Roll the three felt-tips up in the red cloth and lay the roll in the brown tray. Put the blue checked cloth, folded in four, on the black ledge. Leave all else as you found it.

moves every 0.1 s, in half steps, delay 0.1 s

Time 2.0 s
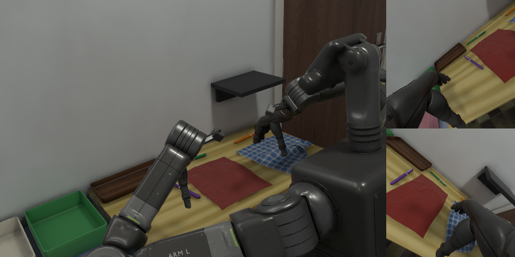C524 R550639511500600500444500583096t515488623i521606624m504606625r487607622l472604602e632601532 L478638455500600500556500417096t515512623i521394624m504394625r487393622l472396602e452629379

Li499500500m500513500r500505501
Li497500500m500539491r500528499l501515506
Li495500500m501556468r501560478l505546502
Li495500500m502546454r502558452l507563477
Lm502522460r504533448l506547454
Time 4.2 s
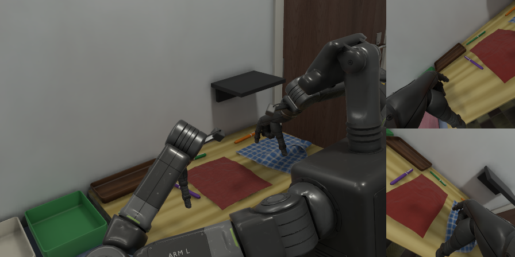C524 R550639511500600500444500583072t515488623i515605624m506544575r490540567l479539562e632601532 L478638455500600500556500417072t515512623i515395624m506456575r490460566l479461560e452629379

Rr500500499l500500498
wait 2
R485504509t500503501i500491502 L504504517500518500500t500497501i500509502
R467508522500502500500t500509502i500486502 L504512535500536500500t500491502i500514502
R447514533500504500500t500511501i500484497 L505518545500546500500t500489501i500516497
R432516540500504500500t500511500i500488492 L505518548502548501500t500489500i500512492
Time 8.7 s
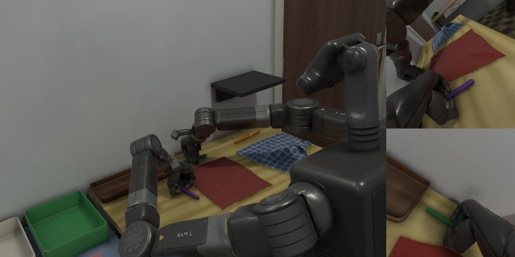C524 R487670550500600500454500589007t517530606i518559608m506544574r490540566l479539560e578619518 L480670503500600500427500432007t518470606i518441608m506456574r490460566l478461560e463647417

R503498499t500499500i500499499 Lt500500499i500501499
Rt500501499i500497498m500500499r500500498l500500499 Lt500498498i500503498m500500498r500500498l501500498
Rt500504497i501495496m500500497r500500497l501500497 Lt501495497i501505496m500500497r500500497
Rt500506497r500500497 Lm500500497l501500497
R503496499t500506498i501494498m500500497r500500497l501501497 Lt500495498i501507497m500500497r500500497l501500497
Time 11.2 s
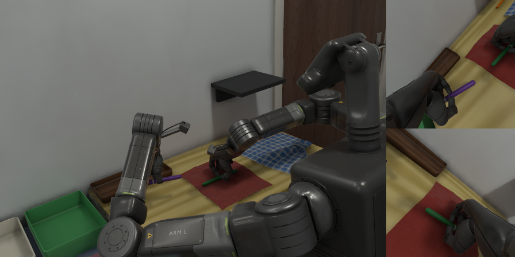C524 R512670518500600500448500585002t518533606i520557608m506545562r490543556l478542551e598617529 L463650487508598482535480409002t518466606i518443608m507455563r490457556l478458551e455635406

hold
L503498499499500502500
hold
Rt500504498i500494498
R503500499t500501499i500498499
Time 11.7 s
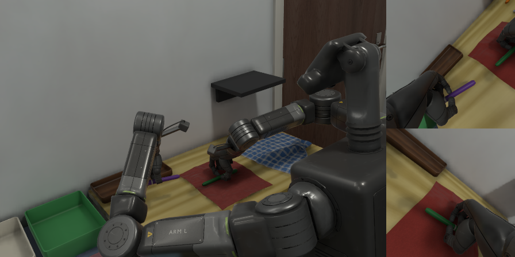C524 R512670518500600499448500585002t518533606i520557608m506545562r490543556l478542551e598617529 L462650487508598481539479410002t518466606i518443608m507455563r490457556l478458551e455635406

R503498499t500499500i500501500
R503494499t500498500
R503486499t500497500i500502500
R503478499t500497500i500503500 L503496499
R503468499t500495500i500507500m500500502r500499501l500499501 L506496501
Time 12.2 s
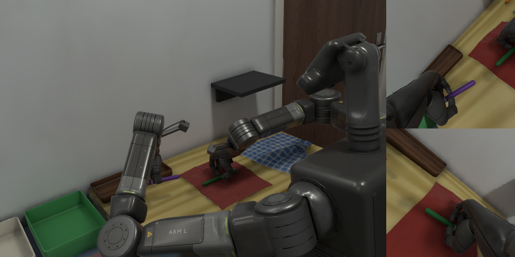C524 R512669518500600499448501585005t518532606i520558608m506545562r490543556l478542551e598617529 L462650487508598481539479410002t518466606i518443608m507455563r490457556l478458551e455635406

R505452503502500501500t499490501i498512500m500499506r500499502e502472501 L520500513500498500500
R509442513t498489501i497514499m500498507r500498506l501498505e511466502 L540504527500496500500e507500530
R527456540505498503500t499493501m500499507r500499504l501499503e539478510 L561506543500496500500e515500547
R545474568507496504500t499498499m500500506l501499506e565492517 L575508554502494501500e522504563
R556494584508496505500r500498503e578504518 L582512558500492500500e529508570
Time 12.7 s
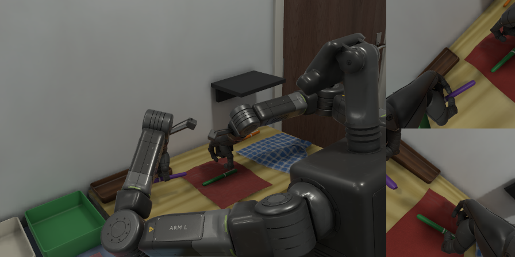C524 R514658522499600502447498585024t517519607i517573607m506543570r490541560l478540555e602610530 L469651493509598481541479411002t518466606i518443608m507455563r490457556l478458551e457634413

R554500591510496506500r500498503l501499504e583508514 L582512558500492500500
R554500591510496506500m500500501r500499503l500500502e582510509 L582508558502494501500
R555502589510496506500e581512506 L582510558502494501500
R555502589510496506500r500501502e577512501 L580510557500492500500
R554502591510496506500e572512498 L578514556500492500500
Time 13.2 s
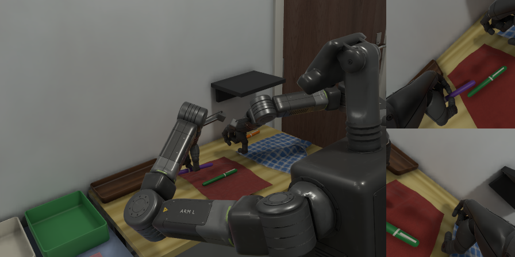C524 R528658546494599510444488582025t516520606i517575607m506543574r490539564l478539559e624612533 L491655509510598482547480414002t518466606i518443608m507455563r490457556l478458551e466636432

R554500591510496506500e570510494 L575516554500494500500
R555502589510496506500e562512492 L566526546500494500500e541496547
R555500589510496506500e556510490 L541538528e519494522
R550502583510496506500e546510491 L514550508e504510498
R539500567508498505500 L501544498
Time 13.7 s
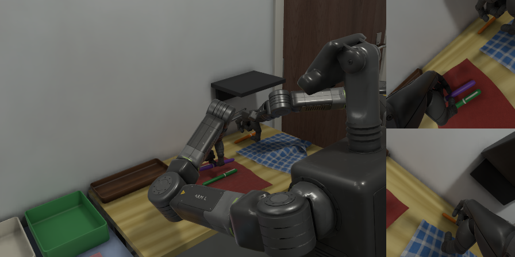C524 R542659571488598518442478578025t516520606i517575607m506543574r490540566l478539560e641615532 L509662522510598482552479417002t518466606i518443608m507455563r490457556l478458551e477635446

R528498546507498504500 L498530496
R516498524 L499514497
L499504497
hold
hold
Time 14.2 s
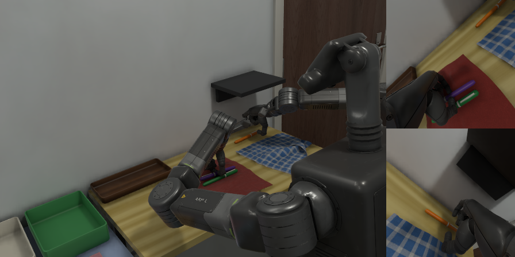C524 R549659583484596522441473576025t516520606i517575607m506543574r490540566l478539560e647616530 L509669522511598482551479417002t518466606i518443608m507455563r490457556l478458551e477638444

hold
hold
R498498496
R496498495 L498500496
hold
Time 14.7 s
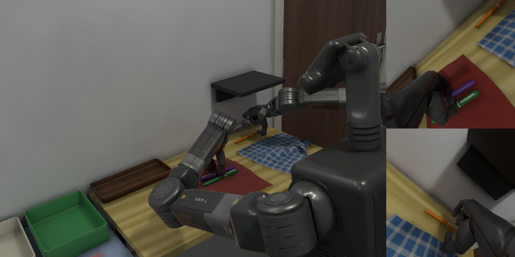C524 R549659583484596522441473576025t516520606i517575607m506543574r490540566l478539560e647616530 L509669522511598482551479417002t518466606i518443608m507455563r490457556l478458551e477638444

hold
R499496497
hold
R496502502t501504500i500495500 L499496497t500499499i501504498
R488516511497502498500 Lt500499500i500501500
R483530520494502494500 L499492497t500501500i500499500
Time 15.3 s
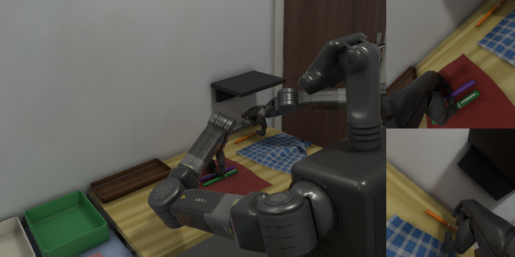C524 R548660583484596522442473577022t517521606i517572607m506543574r490540566l478539560e646616530 L508669522511598482551479417003t518467606i518443608m507455563r490457556l478458551e477638444

R479536522494500494500i500496500 L499488497t500502500i500498500
R484532518495500497500i501496500 L499484497t500503500i500498500
R492522509497500498500t500502500i500496500 L500478496t500503500i500497500
R498512503t500503500i500496500 L500466496t499507500i499491499m500501504r500502504l500501503
R500508500t500504500i500496500 L499452497t499505500m500501507
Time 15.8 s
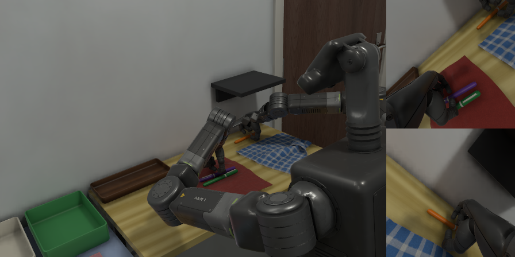C524 R544668588488598517441479578015t517525606i517566607m506543574r490540566l478539560e638619532 L508665522511598482552479417008t518470606i518440608m507455563r490457556l478459551e477637444

R499504497t500504500i500496500 L486446489502502501500t499502500m500502507r500502507l501502506
R499502497t500504500i500496500 L460452470505504503500m500500506
Ri500496500 L436466451508504503500m500500504r500500504l500500503
Rt500503500i500495500 L424478441510506504500r500500502l500500502e441500428
Rt501503500i501495500 L418488439510508504500m500500502r500500502e442500419
